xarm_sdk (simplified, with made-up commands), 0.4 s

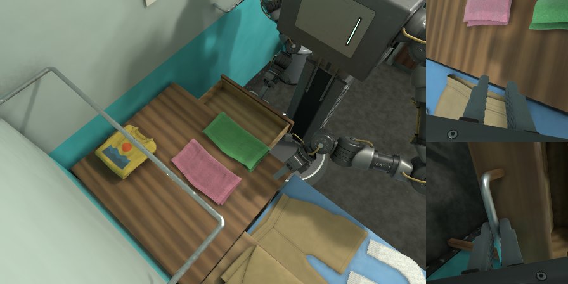R 111 -196 691, 83 10 -55, 55 2 84, 10. L 451 149 869, 63 -23 -74, -77 -2 -64, 22. Base. Camera 881 259 1882, -32 -33 -89, -70 71 -2
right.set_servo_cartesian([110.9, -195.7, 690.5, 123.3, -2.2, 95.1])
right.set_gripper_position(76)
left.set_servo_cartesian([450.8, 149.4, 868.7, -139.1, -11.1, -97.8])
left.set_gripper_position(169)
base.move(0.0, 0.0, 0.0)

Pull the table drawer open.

right.set_servo_cartesian([92.9, -194.5, 690.5, 123.8, -2.5, 95.3])
right.set_gripper_position(0)
left.set_servo_cartesian([450.0, 149.6, 869.1, -139.1, -11.1, -97.8])
